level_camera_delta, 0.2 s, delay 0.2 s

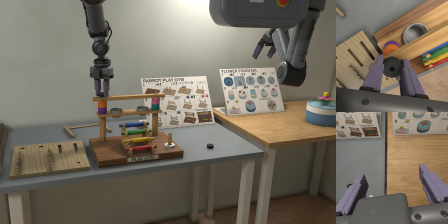R 490 180 1729, -26 87 43, 86 0 52, 94. L -290 352 1497, 0 100 1, 94 0 -34, 31. Base. Camera 615, 1 28 96, 100 -3 0

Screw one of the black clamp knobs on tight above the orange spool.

R500500500 L500500500500595500470
